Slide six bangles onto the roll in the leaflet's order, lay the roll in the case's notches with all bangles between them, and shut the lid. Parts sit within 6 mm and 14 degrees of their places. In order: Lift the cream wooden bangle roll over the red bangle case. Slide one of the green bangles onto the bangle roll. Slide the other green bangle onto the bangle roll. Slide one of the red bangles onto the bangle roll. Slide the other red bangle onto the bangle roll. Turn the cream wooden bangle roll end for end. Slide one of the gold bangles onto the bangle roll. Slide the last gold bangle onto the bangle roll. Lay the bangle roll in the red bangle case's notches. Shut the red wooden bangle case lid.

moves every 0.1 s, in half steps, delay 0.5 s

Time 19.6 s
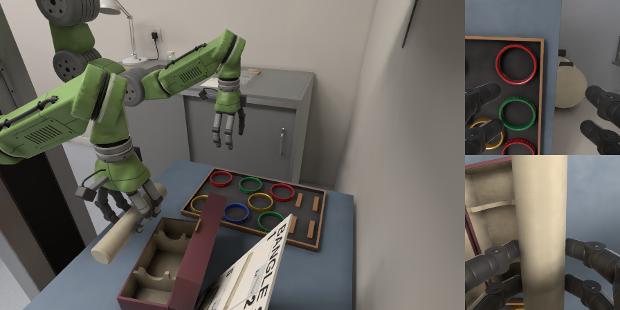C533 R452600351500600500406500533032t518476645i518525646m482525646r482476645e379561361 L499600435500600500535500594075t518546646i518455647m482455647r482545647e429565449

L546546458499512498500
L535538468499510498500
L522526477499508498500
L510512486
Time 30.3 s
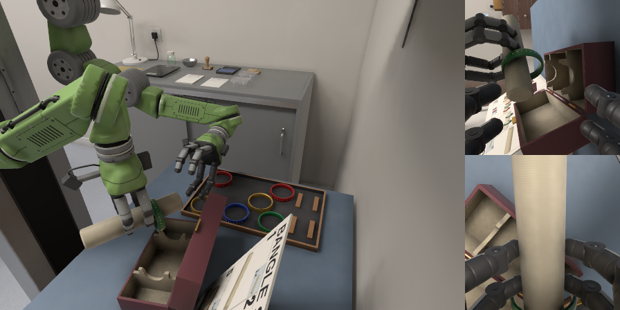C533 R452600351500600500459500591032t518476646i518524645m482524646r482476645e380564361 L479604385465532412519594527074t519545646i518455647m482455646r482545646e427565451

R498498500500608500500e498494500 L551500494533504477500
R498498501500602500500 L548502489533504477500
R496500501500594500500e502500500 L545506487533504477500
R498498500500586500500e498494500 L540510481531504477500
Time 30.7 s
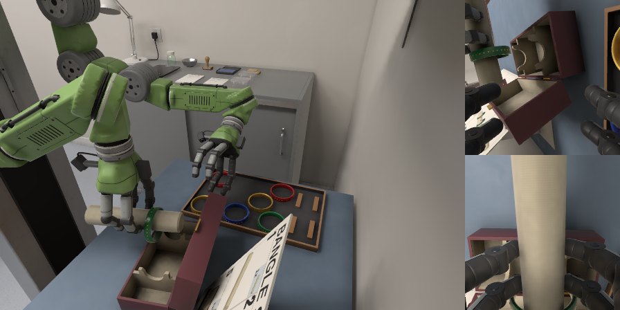C533 R452601351500600500533500594032t518476646i518524645m482524646r482476645e380564361 L490605385469556423535582545075t519545646i518455647m482455646r482545646e436561448

R498498500500578500500 L537514476531506477500
R498498500498566500500e500500500 L534518471531506477500
R498498500499558498500 L533520467533504477500
R498498501500552500500e498498500 L528526464533504477500
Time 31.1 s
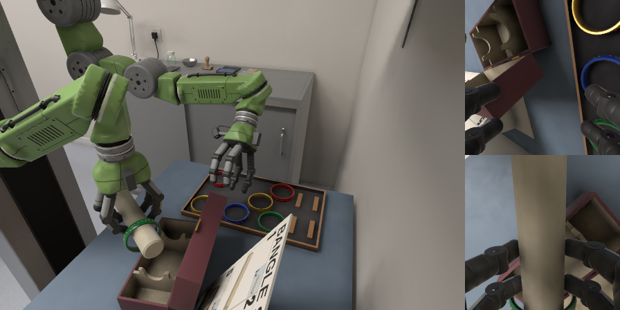C533 R452601351500600500585501552032t518476646i518524645m482524646r482476645e380564361 L501606384476574437547565559075t519545646i518455647m482455646r482545646e441557444

R498496501500544500500 L526526461530504479500
R498498501500526500500 L520522468523504481500
L514514477518502484500
L505508489
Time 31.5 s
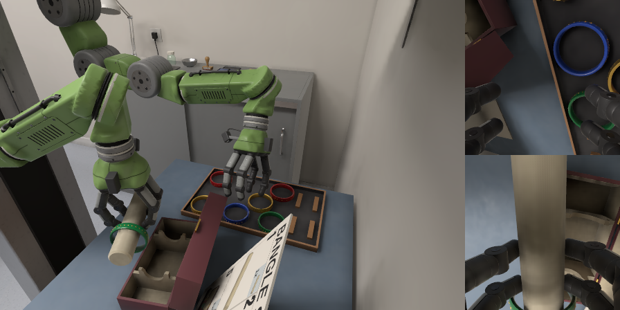C533 R452600351499600499600501498032t518476646i518524645m482524646r482476645e380563361 L510609380486589457558543569075t519545646i518455647m482455646r482545646e447554436

R498498501500500500500 L499502496503500497500
hold
hold
L502528499
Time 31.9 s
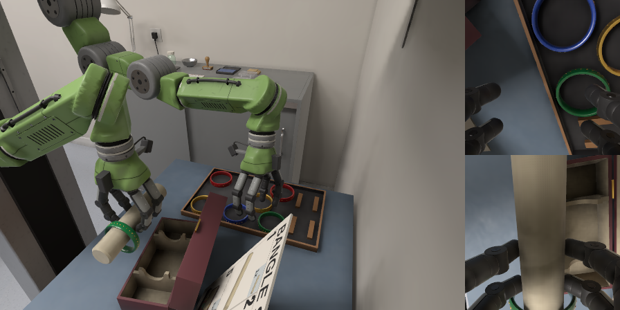C533 R452600351499600499595500467032t518476646i518524645m482524646r482476645e380563361 L517615372499598478565517574075t519545646i518455647m482455646r482545646e450551424

L505556495
L506564500
L507550504
L511530513
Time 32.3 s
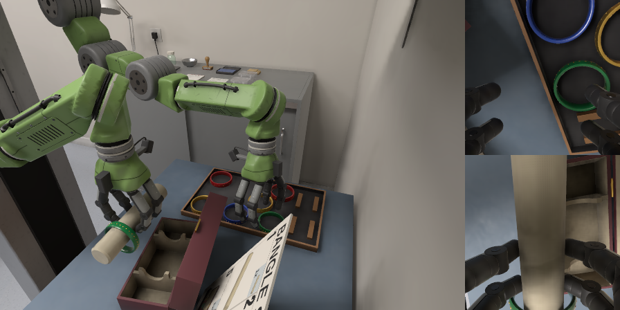C533 R452600351499600499594500467032t518476646i518524645m482524646r482476645e380563361 L518616371501598481566513574075t519545646i518455647m482455646r482545646e450551423

L517510523
L518494525
L516486525500500498500
L517478523503500495500
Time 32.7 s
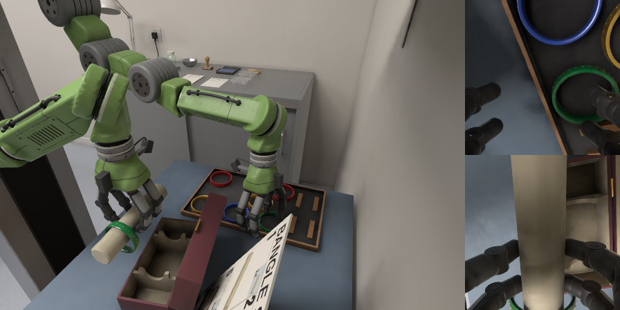C533 R452601351499600499595500467032t518476646i518524645m482524646r482476645e380563361 L519626371501598481566513574075t519545646i518455647m482455646r482545646e453553422

L518478525508500492500
L522492528513500489500
L523512531516500487500
L515526520
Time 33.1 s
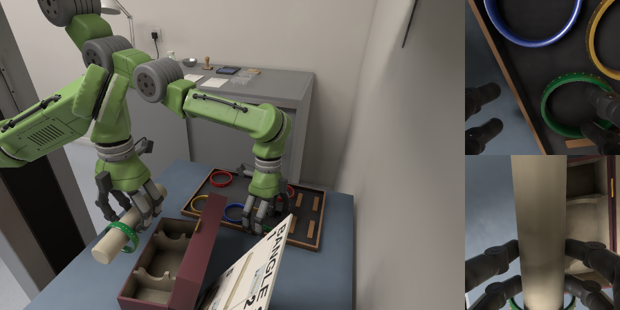C533 R452600351499600499595500467032t518476646i518524645m482524646r482476645e380563361 L522629374501598481566513574074t519545646i518455647m482455646r482545646e455552423

L504528509503500495500
L498518501
L496506501
hold
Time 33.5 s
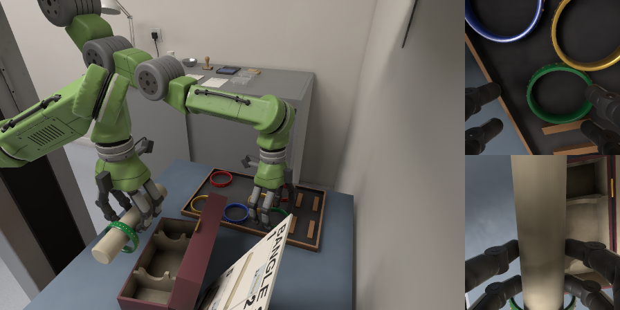C533 R452600351499600499595500467032t518476646i518524645m482524646r482476645e380563361 L527626380506599486567506574075t519545646i518455647m482455646r482545646e455552424

Lt500497500i500503500m500503500r500497500
Lt500495500i500505500m500509500r500491500
Lt500495500i500506500m500505500r500495500
Lt500495500m500505500r500495500
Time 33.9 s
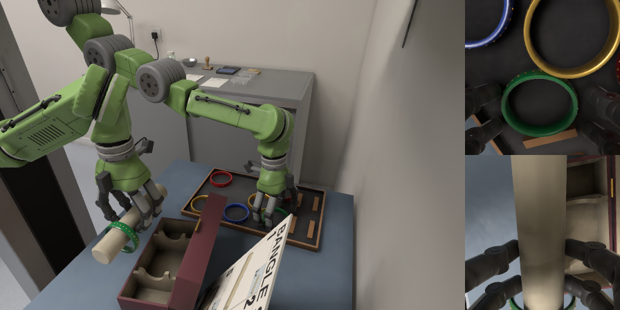C533 R452600351499600499595500467032t518476646i518524645m482524646r482476645e380563361 L529630382510599490567500574074t519545646i518455646m482455646r482545646e456553424

Lt500495500m500505500r500495500
Lt500495500i500506500
Lr500497500
Lt499500500m500499500
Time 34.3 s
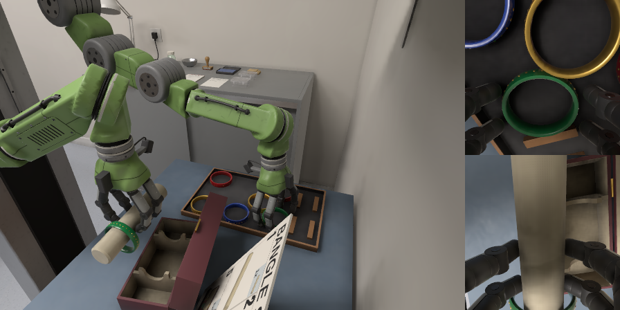C533 R452600351499600499595500467032t518476646i518524645m482524646r482476645e380563361 L529630382510599490567500575070t519542646i518456646m482459646r482541647e456553424

Li500505501
hold
Lt500493500i500510500m500511499r500490499
Lt500480496i500528495m500528493r500473493
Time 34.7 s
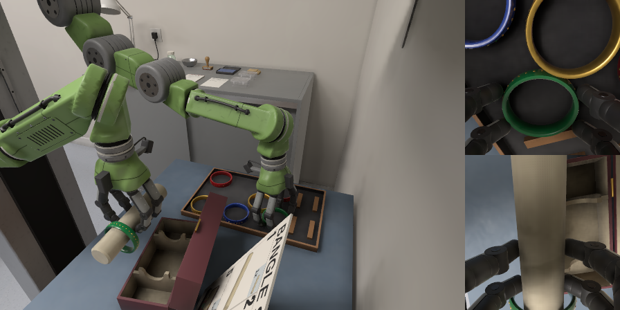C533 R452600351499600499595500467032t518476646i518524645m482524646r482476645e380563361 L529630382510599490567500575064t519537646i518457646m482463647r482536647e456553424

Lt500469490i500543486m500543484r500459484
Lt500472491i500540487m500539486r500464486
L497498503t500481495i500530493m500528492r500475492
L497472503500500500500t500489498i500519497m500518497r500486497
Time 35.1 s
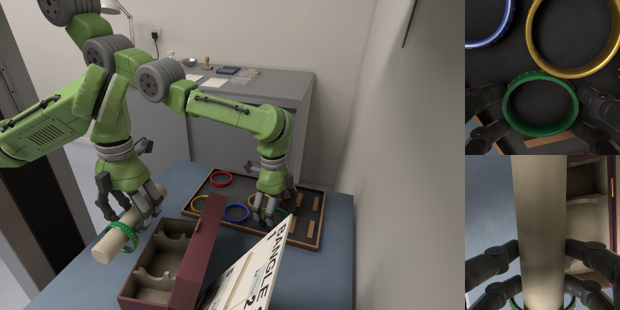C533 R452600351499600499595500467032t518476646i518524645m482524646r482476645e380563361 L529630382510599490567500575063t518538646i518459646m482462647r482535647e456553424

L493446502498500501500t500496500i500508500m500507500r500497500
L476436504488498507500t500501500i500500501m500499500r500504500
L455446507480496515500t499498500i500504500m500502500r500499500
L444462509472496522500t499494499i500509499m500507499r500493499
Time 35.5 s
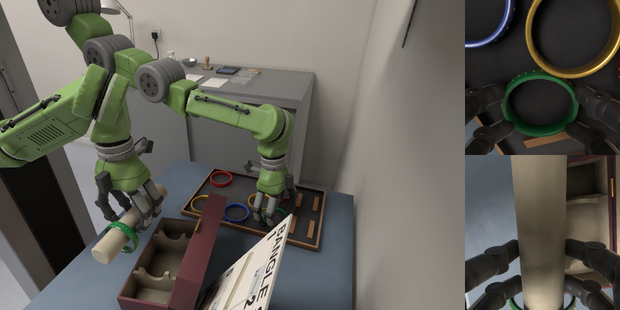C533 R452600351499600499595500467032t518476646i518524645m482524646r482476645e380563361 L529630382511599490567500575058t519534646i518461646m482465646r482530646e456553424

L442476508469496523500t499488498i500516497m500515497r500486497
L442484508467496523500t500482496i500524495m500523494r500478494
L440486508467496525500t500484496i500522496m500520495r500481495
L440486508467496525500t500487498i500518497m500516497r500485497
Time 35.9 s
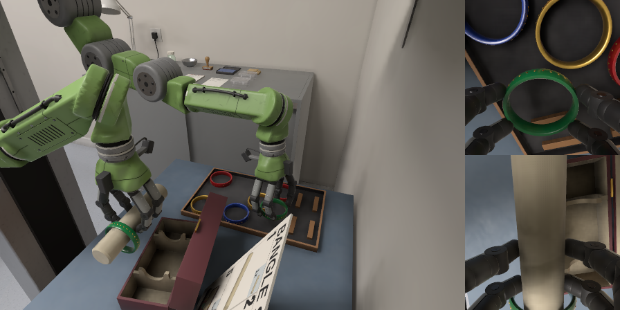C533 R452601351499600500595501467032t518476646i518524645m482524645r482476645e380563361 L525619383506598483565509575061t519537647i518460647m482464647r482534646e452554428

L440486508469496525500t500490498i500515498m500512498r500489498
L440486508469496523500t500492499i500512499m500510499r500491499
L439486505467496523500t500493499i500510499m500508499r500492499
L439486505467496525500r500493499
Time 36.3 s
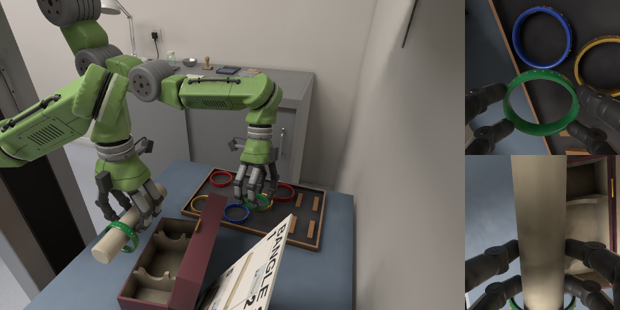C533 R452600351499600500595501467032t518476646i518524645m482524645r482476645e380563361 L513615383492592461559535572058t519535646i518461646m482466646r482531646e445557436

L440486508467498525500i500510499m500508499
L440486508467498523500t499493499
L438486507467496523500
L439486505467496525500
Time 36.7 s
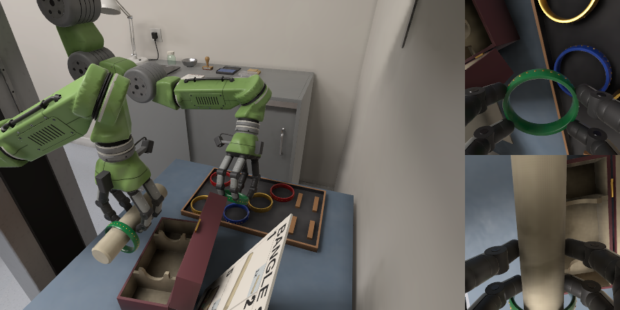C533 R452600351499600499595501467032t518476646i518524645m482524645r482476645e380563361 L500612384481579442550559564059t519536646i518461646m482465646r482532646e438561443

L439486505467496525500
L439488505467496523500
L439488505467496523500
L439488505465496522500
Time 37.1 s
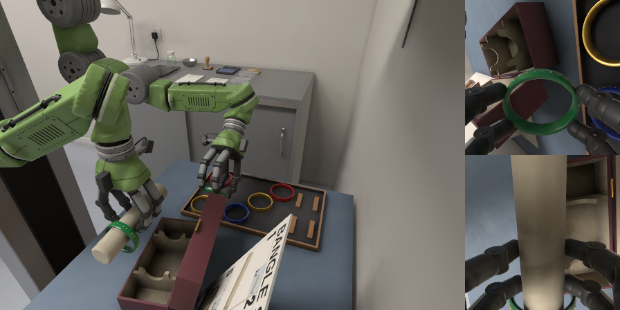C533 R452600351499600499595501467032t518476646i518524645m482524645r482476645e380563361 L490609385473563427539577551060t519536646i518461647m482465647r482532647e433563448

L439488503465496522500
L445490496467498523500
L454492486468498521500
L469496478473496518500
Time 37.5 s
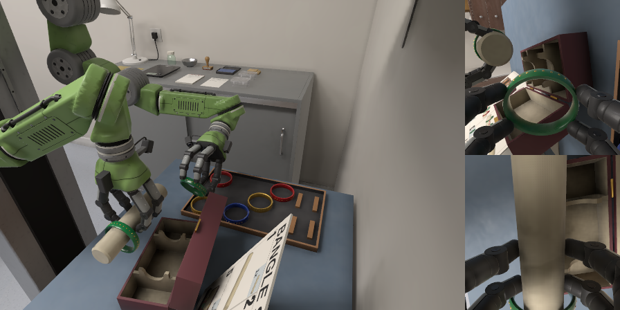C533 R452600351499600499595500467032t518476646i518524645m482524645r482476645e380563361 L476606386467537413522593531060t519536647i518461647m482465647r482532647e421567452

L479500476482498514500
L489500485490500508500
hold
hold
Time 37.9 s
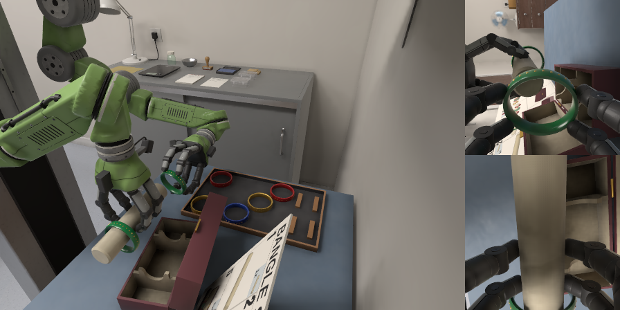C533 R452600351499600499595500467032t518476646i518524645m482524645r482476645e380563361 L465603385466511407507599509060t519536647i518461646m482465647r482532647e414570454

hold
L492500473498498500500
L487502447
L479504437
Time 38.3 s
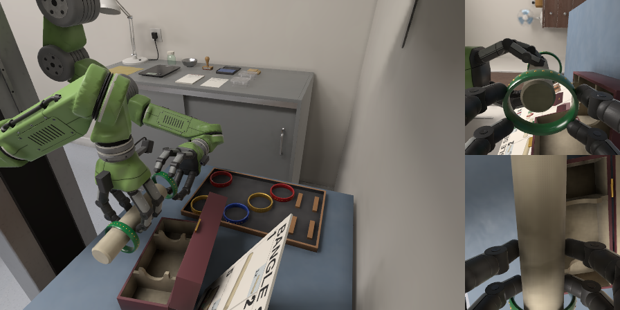C533 R452600351499600499595500467032t518476646i518524645m482524645r482476645e380563361 L462603381467500406500600500060t519536647i518461646m482465647r482532647e414571453

L478502439
L481502452
L486500467t500495499i500507499m500506499r500495499
L492500483t500498500i500503500m500502500r500498500
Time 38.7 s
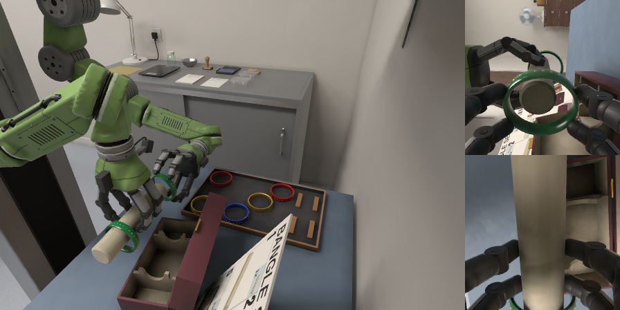C533 R452600351499600499595500467032t518476646i518524645m482524645r482476645e380563361 L461603376467499405500600499060t519536647i518461647m482465647r482532647e413572452

Lt500501500i500499500m500499500r500501500
Lt500501500i500499500m500499500r500501500
Lt500502500i500498500m500498500r500502500
Lt500502500i500497500m500497500r500502500
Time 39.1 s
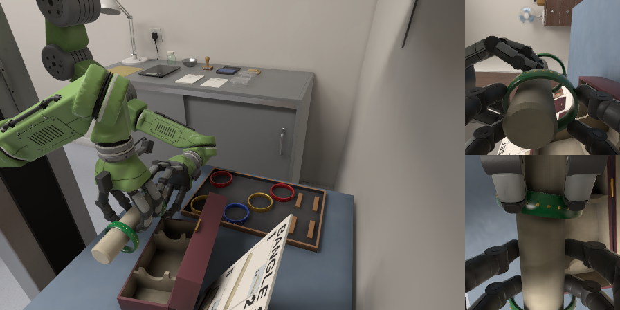C533 R452600351499600499595500467032t518476646i518524645m482524645r482476645e380563361 L458604366467499406500600499060t519536647i518461646m482465647r482532647e412573450

Lt500506500i500494500m500493500r500508500
Lt500509500i500491500m500490500r500514500
Li500494500m500491500r500512500
Li500498500
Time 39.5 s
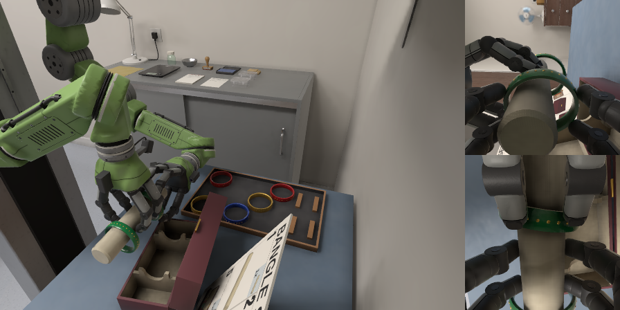C533 R452600351499600499595500467032t518476646i518524645m482524645r482476645e380563361 L458604365468499405500600499063t519538647i518459647m482464647r482534647e412573450

L500498506i500501500
L509500531
L520504561t500497500i500503500m500503500r500497500
L528504585502500500500t500496500i500505500m500505500r500495500e517494515
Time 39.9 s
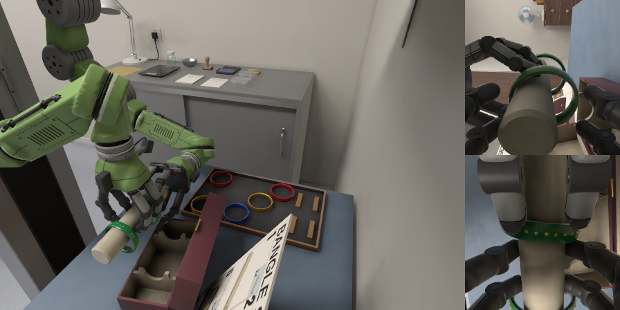C533 R452600351499600499595500467032t518476646i518524645m482524645r482476645e380563361 L458604365468499405500600499079t519547647i518451647m482455647r482545647e412573450

L533502597504500499500t500485499i500521498m500521498r500479498e520490518
L532502585516500494500t500498500i500504500m500504500r500496500e516486517
Re500502500 L529504565530502489500i500498500m500497500r500503500e509480513
L525504550538502487500
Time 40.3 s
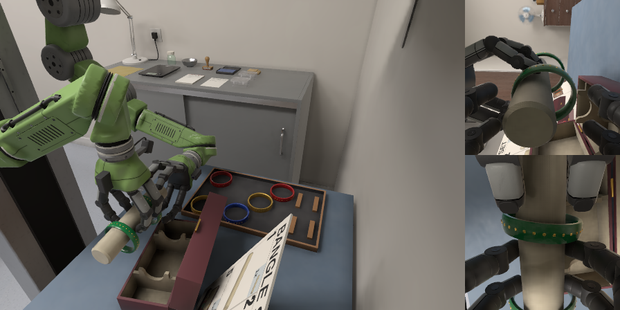C533 R452600351499600499595500467032t518476646i518524645m482524645r482476645e380563361 L459604369468499405500600499080t519548647i518452647m482453647r482547647e412573450

L523506541538500487500i500495500
L523504539538500487500
L523504539539502485500
L521504538541502486500
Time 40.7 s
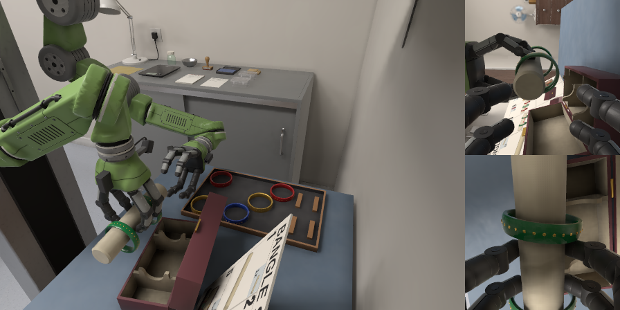C533 R452600351499600499595501467032t518476646i518524645m482524645r482476645e380563361 L466605387468507405503600507060t519539646i518463646m482464646r482536646e415571454

L521504538538500487500
L522504536538500487500
L522506536538500487500
L524504537539500485500
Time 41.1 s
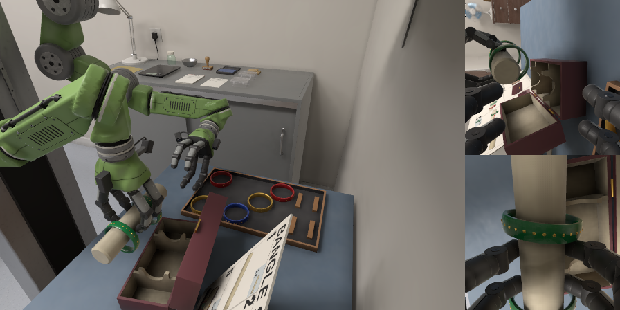C533 R452600351499600499595500467032t518476646i518524645m482524645r482476645e380563361 L471607396470536412512593534071t519543647i518457646m482457647r482543647e415567455

L524504537539500485500
L522506536538500487500
L520506536538500487500
L522506536539500485500
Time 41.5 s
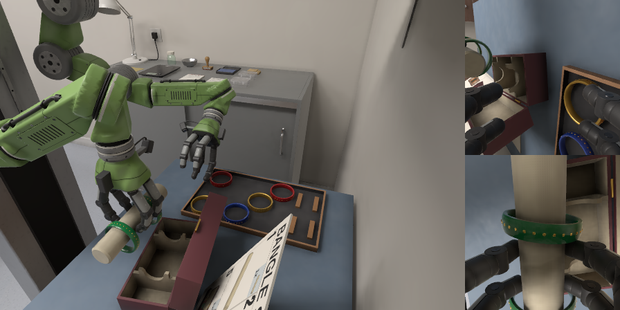C533 R452600351499600499595500467032t518476646i518524645m482524645r482476645e380563361 L476609405474561425520579558071t519543647i518456646m482457647r482543647e415564456

L522506536539500485500
L522506536538500487500
L520506536538500487500
L520508534538500487500
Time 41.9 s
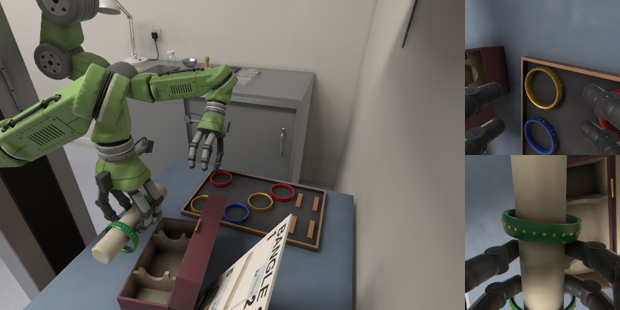C533 R452600351499600499595500467032t518476646i518524645m482524645r482476645e380563361 L482612414482584448527555579071t519543647i518456646m482457647r482543647e417562454

L522508535539500485500
L522508536539500485500
L520508534538500487500
L515506529532500489500
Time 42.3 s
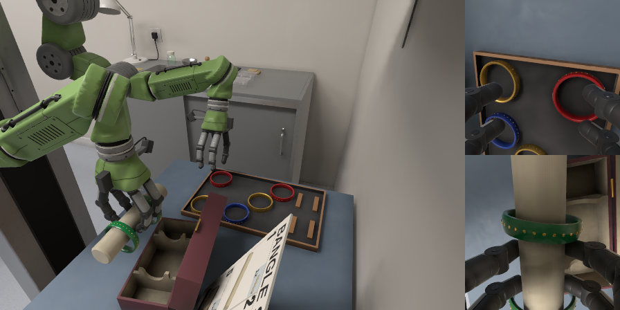C533 R452600351499600499595500467032t518476646i518524645m482524645r482476645e380563361 L487614422490595470531532590071t519543647i518456646m482457647r482543647e417562453

L511504521523500491500
L505502512514500495500
hold
hold
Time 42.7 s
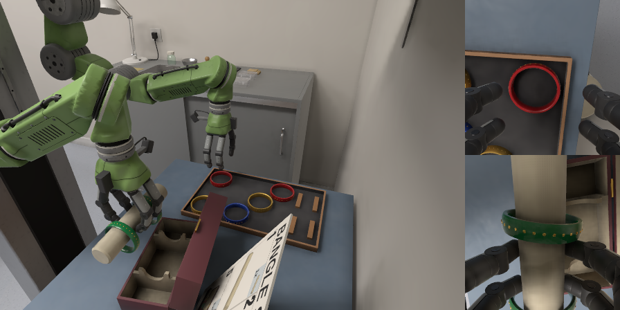C533 R452600351499600499595500467032t518476646i518524645m482524645r482476645e380563361 L492616430499600497533503594071t519543647i518456646m482457647r482543647e418564451

hold
hold
L500528502
L499554504
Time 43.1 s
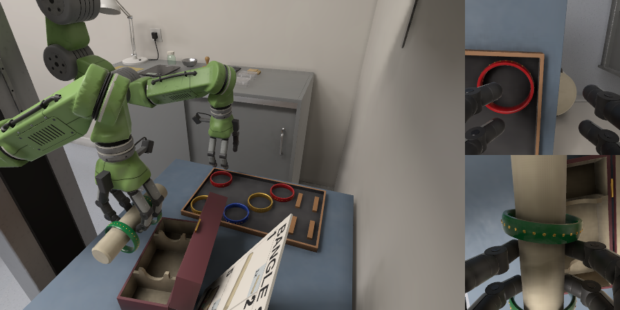C533 R452600351499600499595500467032t518476646i518524645m482524645r482476645e380563361 L495617434504599512532487594071t519543647i518456646m482457647r482543647e419565449

L498560501
L495548495
L492528482
L488508472
L487494470
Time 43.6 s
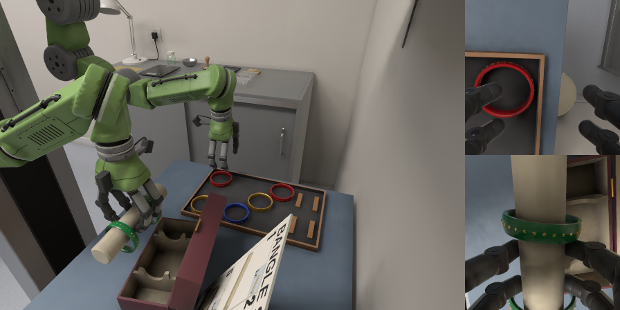C533 R452600351499600499595500467032t518476646i518524645m482524645r482476645e380563361 L495622435503599512532487594071t519543647i518456646m482457647r482543647e419567449

L486486474
L490478475494500500500
L490478475487500503500
L488494472484500506500
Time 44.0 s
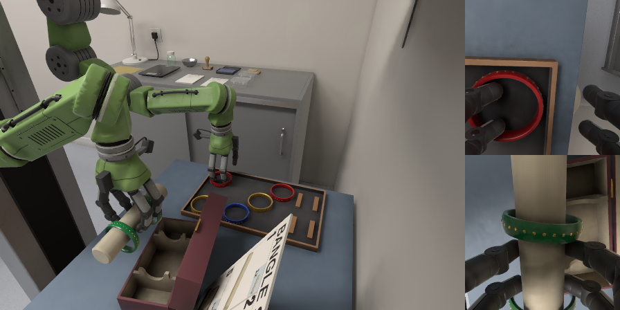C533 R452600351499600499595500467032t518476646i518524645m482524645r482476645e380563361 L494629432504599512532487594071t519543647i518456646m482457647r482543647e419570449

L487514472484500506500
L491526479489500503500
L496528491
L498518500
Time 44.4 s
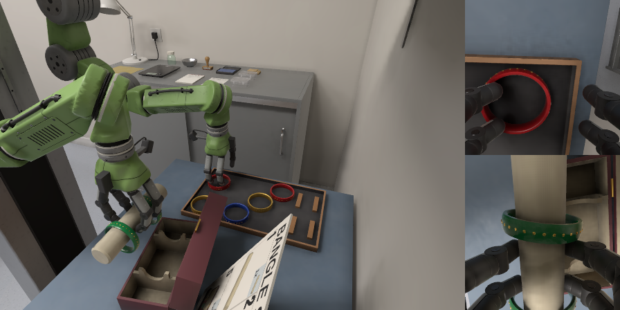C533 R452600351499600499595500467032t518476646i518524645m482524645r482476645e380563361 L492626425503600508533491594071t519543647i518456646m482457647r482543647e418568448

hold
L498500501
Lt500497500i500503500m500503500r500497500
Lt500495500i500505500m500505500r500495500
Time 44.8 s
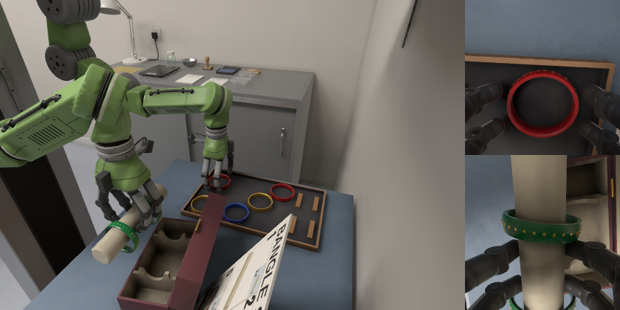C533 R452600351499600499595500467032t518476646i518524645m482524645r482476645e380563361 L490630421500600501533499595071t519543647i518456646m482457647r482543647e418569448

hold
Rt500529487m500457475r500541480 Lt500495500i500505500m500505500r500495500
Lt500496500i500505500m500505500r500495500
Lt499500500i500501500m500501500r500499500
Lt500488498i500519497m500518497r500482497
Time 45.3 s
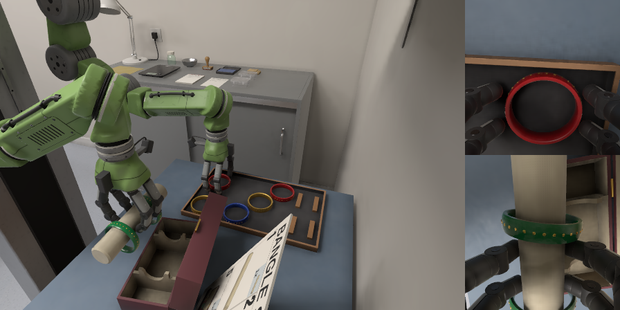C533 R452600351499600499595500467032t518476646i518524645m482524645r482476645e380563361 L490631421500600500533500595071t519543647i518456646m482456646r482543647e418570448

Lt500475493i500536490m500535490r500465489
L498496500t500468489i500544484m500544484r500456483
L498470500t500475493i500536489m500535489r500464488
L496442499496500501500t499482496i500528493m500527493r500473493
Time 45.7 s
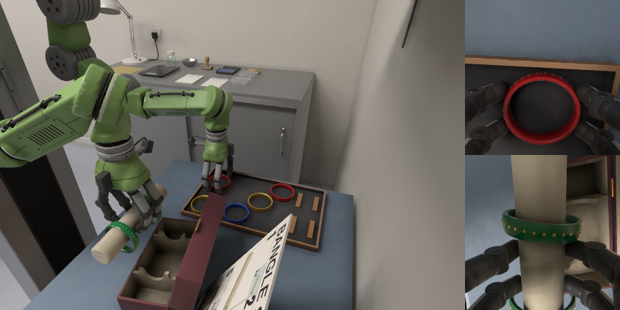C533 R452600351499600499595500467032t518476645i518524645m482524645r482476646e380563361 L490631421500600500533500595060t519537647i518461646m482461646r482538647e418570448

L490436489484500504500t499488498i500520496m500519496r500481496
L482448481475500510500t499492499i500514498m500514498r500486498
L475464475468502513500t499494499i500511499m500510499r500489499
L476476473466502514500i500509499m500509499r500490499
